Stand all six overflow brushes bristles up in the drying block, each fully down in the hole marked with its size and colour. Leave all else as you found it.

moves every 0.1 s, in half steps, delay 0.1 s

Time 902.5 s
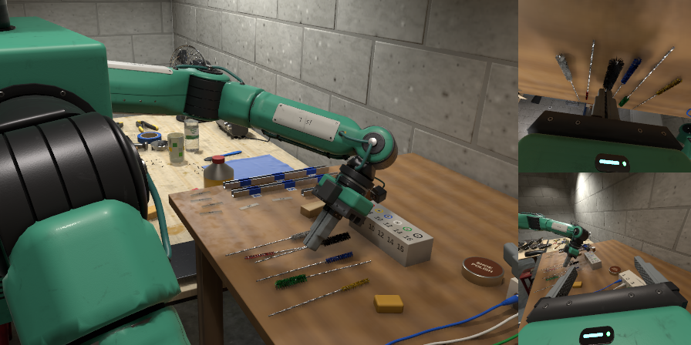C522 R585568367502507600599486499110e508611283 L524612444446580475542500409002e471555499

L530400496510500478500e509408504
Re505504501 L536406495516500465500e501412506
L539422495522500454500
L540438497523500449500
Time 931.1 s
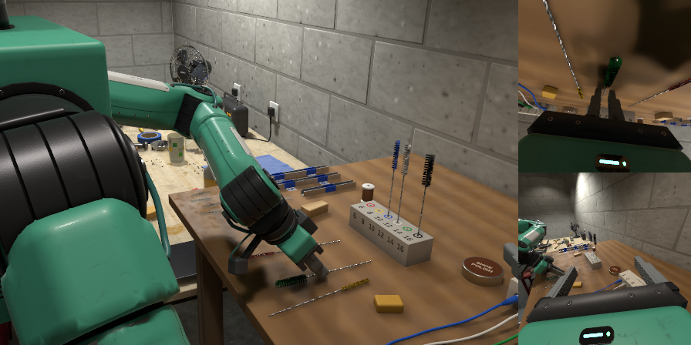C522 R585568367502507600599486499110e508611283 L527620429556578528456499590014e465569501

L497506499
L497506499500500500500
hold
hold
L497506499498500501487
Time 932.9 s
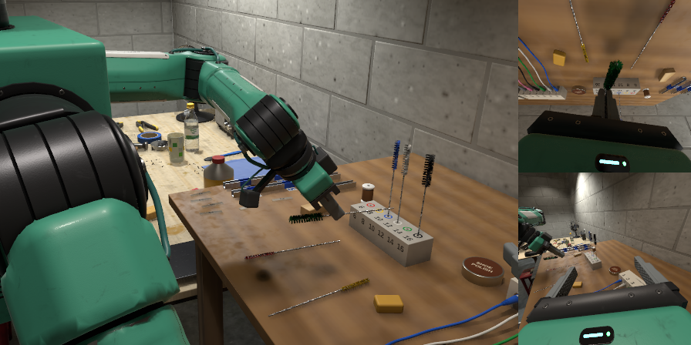C522 R585568367502507600599486499110e508611283 L535589432556577531477479595002e470544502

L527458510548556522500
L524468509548556522500
L524472509548556522500
L524476509547556523500
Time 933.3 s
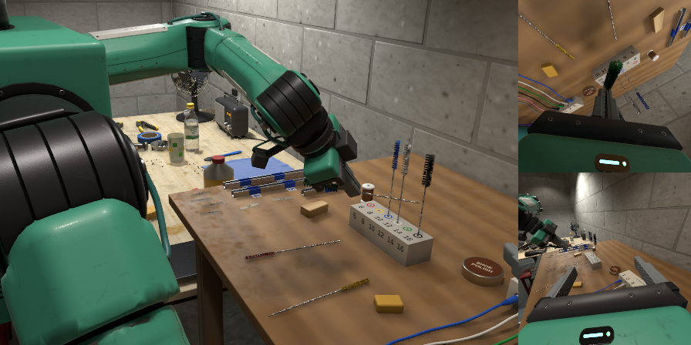C522 R585568367502507600599486499110e508611283 L541582434556575536522445581002e472528498

L523480512547556523500
L523482512548558522500
L523484512548558522500
L522488513548556522500
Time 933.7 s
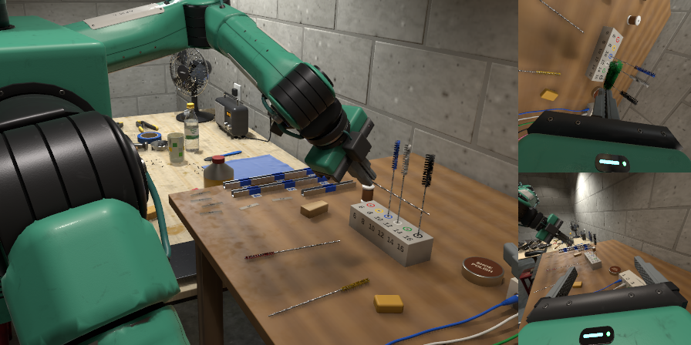C522 R585568367502507600599486499110e508611283 L547578436559572538560430539002e471517495

L523490514548556522500
L524490516548556522500
L523492519548556522500
L523494519548556522500e495462487
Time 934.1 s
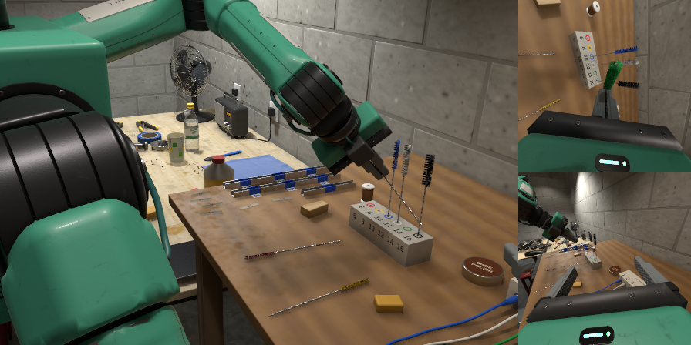C522 R585568367502507600599486499110e508611283 L553577440563568538577438484002e470509493

L523496519549556524500
L520498518549556524500
L521500520548556522500
L525500522546554522500
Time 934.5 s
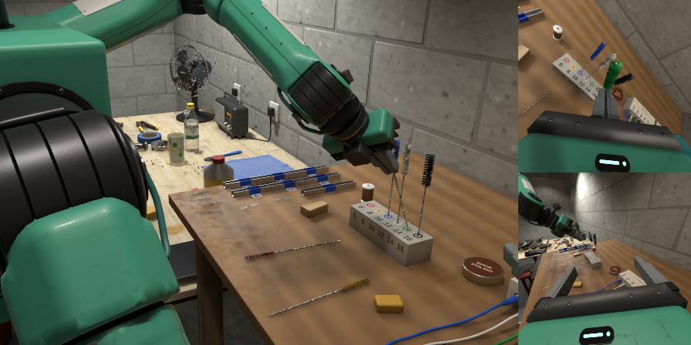C522 R585568367502507600599486499110e508611283 L558577444566566536568468434002e469501491

L529502525546552522500
L534506526536542518500
L537508527526530512500
L531510521514516508500
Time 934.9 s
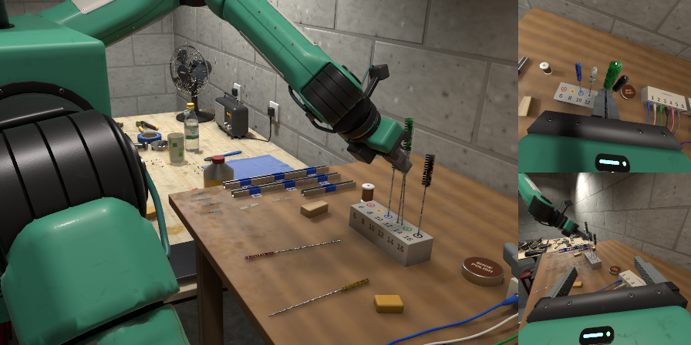C522 R585568367502507600599486499110e508611283 L566579450568566533545497411002e469499489

L522508513
L511504507
hold
hold
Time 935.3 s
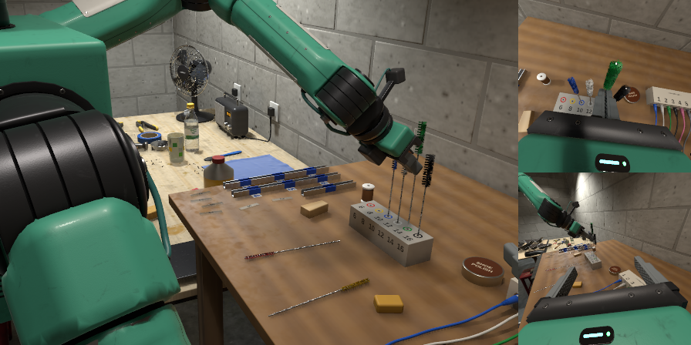C522 R585568367502507600599486499110e508611283 L570580451568566532543500410002e470501488

hold
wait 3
L497504502
L497510502
L497510502
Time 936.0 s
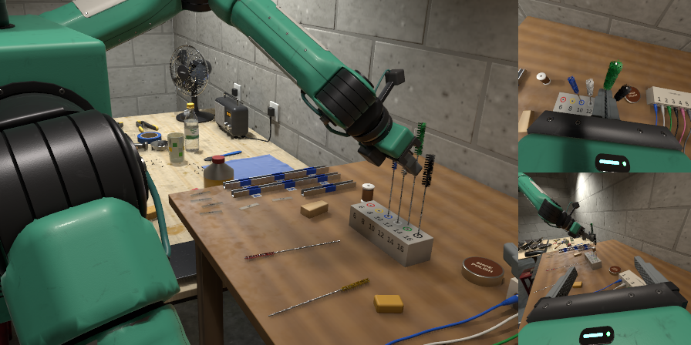C522 R585568367502507600599486499110e508611283 L570581452568566532543500410002e470502489

L498508501
L497506499
L497506499
hold
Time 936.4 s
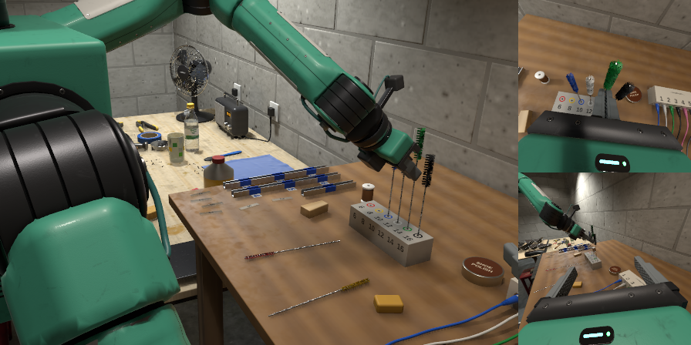C522 R585568367502507600599486499110e508611283 L570583451568566532543500410002e471503489

hold
hold
L496508500502502499500
L496518500
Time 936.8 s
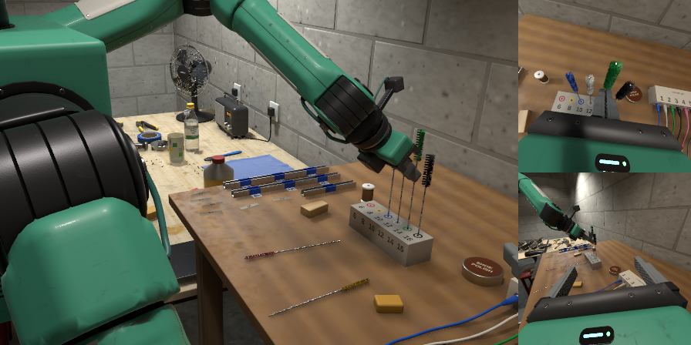C522 R585568367502507600599486499110e508611283 L570584452568566532543500410002e471503489

L498526501
L498528501
L497526499
L496520500e509512492
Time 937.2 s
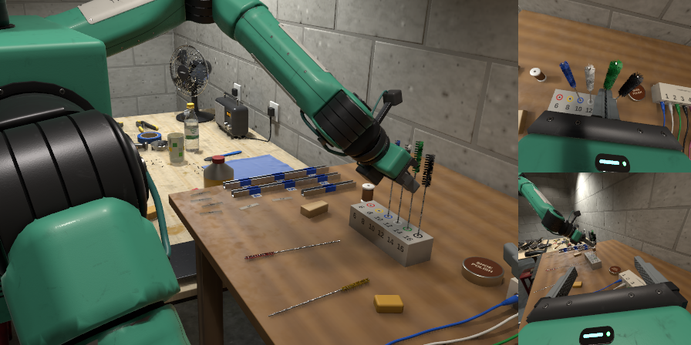C522 R585568367502507600599486499110e508611283 L570590451568566532543500410002e473507488

L497514502
L497508499
hold
hold
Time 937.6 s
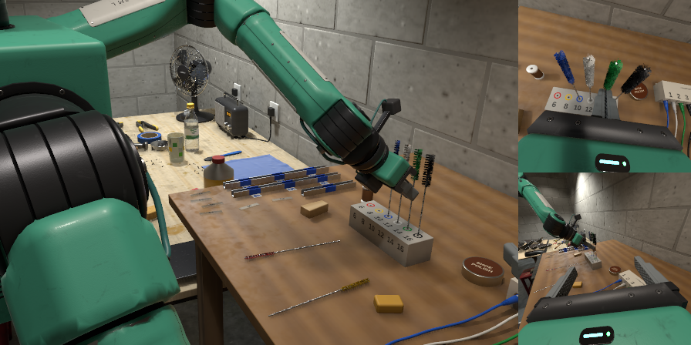C522 R585568367502507600599486499110e508611283 L570593451568566532543500410002e473508488

hold
hold
L497500502500500500512
hold
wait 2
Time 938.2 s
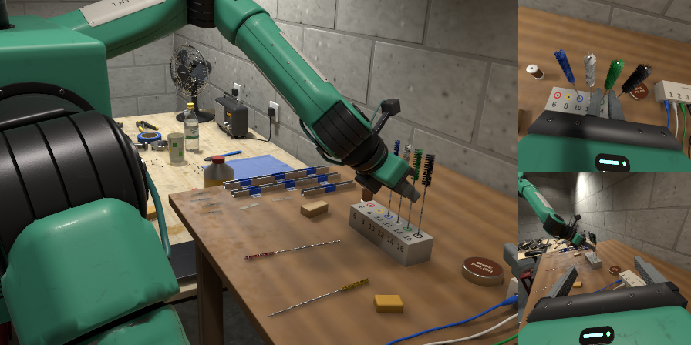C522 R585568367502507600599486499110e508611283 L570593452568566532543500410014e473508488

L493496497
L484496493
L469498483498500504500
L446502467493498516500
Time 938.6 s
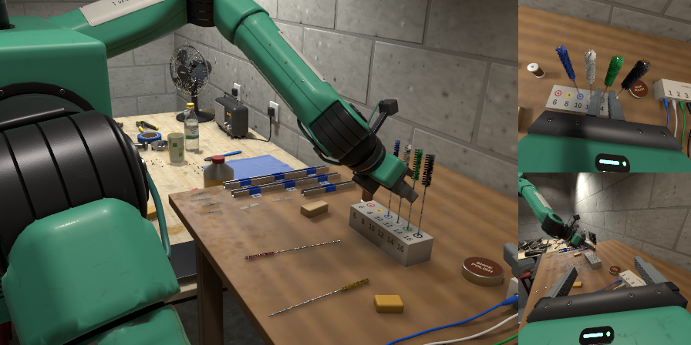C522 R585568367502507600599486499110e508611283 L567593450567567532543500410014e473507488

L431504455486498527500
L431502450480500540500
L436504452473498549500
L441508451472498551500
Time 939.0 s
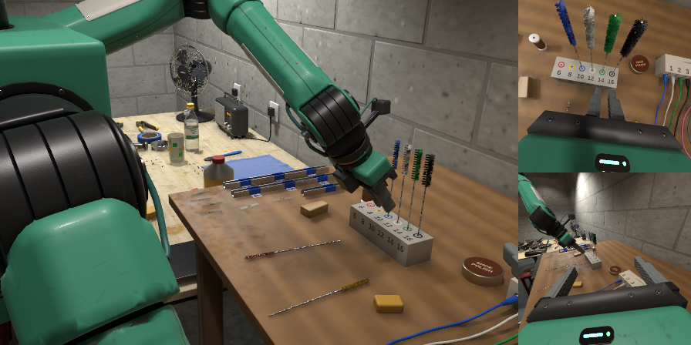C522 R585568367502507600599486499110e508611283 L553594439546586522544499410014e471504489

L444510452473500553500
L445512451473500553500
L445514451471498552500
L449516454472498551500
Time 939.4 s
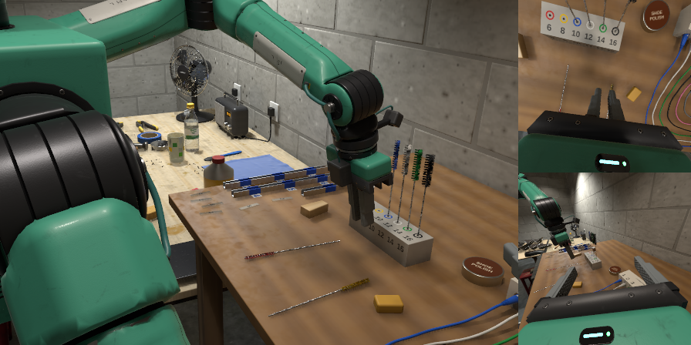C522 R585568367502507600599486499110e508611284 L541597429509600503545499411014e474513490

L453520456472498551500
L456522457472498551500
L459526462472498551500
L462530464474500550500
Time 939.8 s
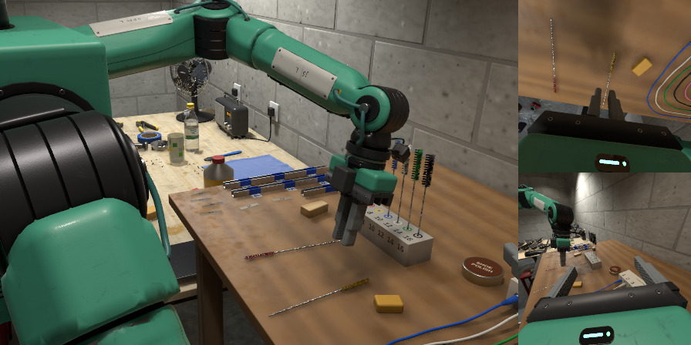C522 R585568367502507600599486499110e508611283 L532602420470594483547499412014e479528488

L468536470477500544500e523574468
L473540474483498534500
L480540482490498522500
L487534489494500510500
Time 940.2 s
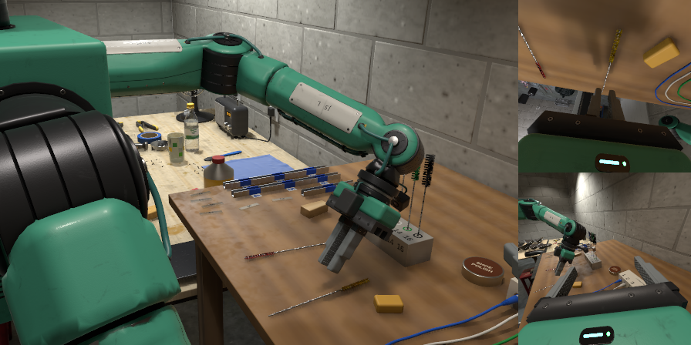C522 R585568367502507600599486499110e508611283 L527611414447580471548500412014e482542483

L493522497
L496510500
L498504501
L498500501
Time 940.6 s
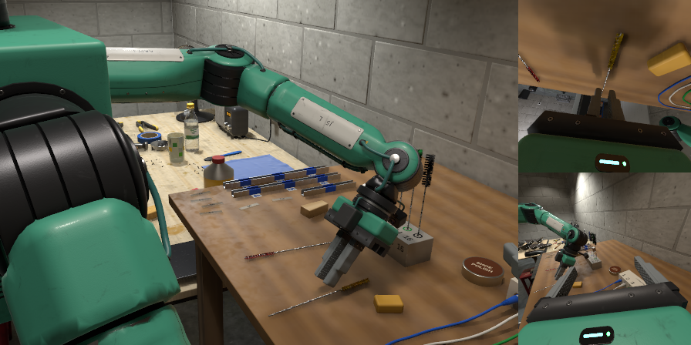C522 R585568367502507600599486499110e508611283 L526614413446579470548499412014e482545482

hold
hold
hold
L497510502
L497520502
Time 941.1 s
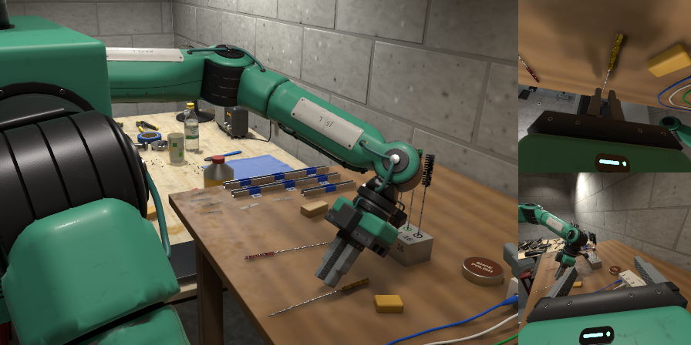C522 R585568367502507600599486499110e508611283 L526615413446579470548499412014e482545482

L496524500501500502500
L497522499
L497518499
L498510501
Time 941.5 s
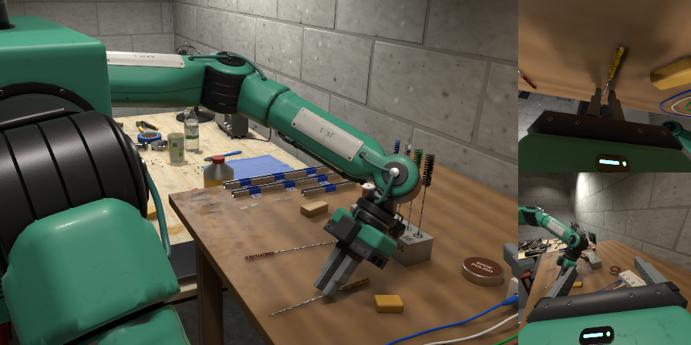C522 R585568367502507600599486499110e508611283 L526620413445578471548500412014e482549481

L497504502
hold
hold
L497500499502500499486
hold
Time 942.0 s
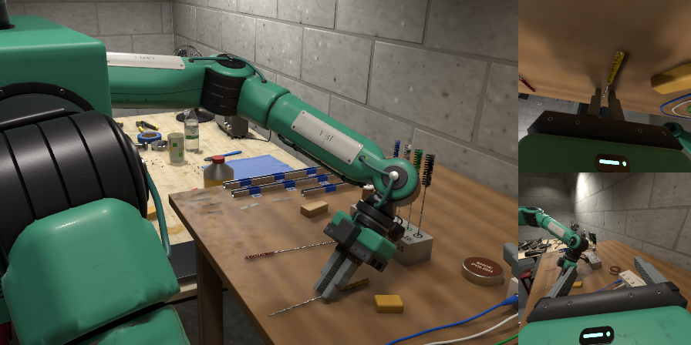C522 R585568367502507600599486499110e508611283 L526621414446579471548500412014e482549481

hold
hold
L496498500
L497488502
L498472501
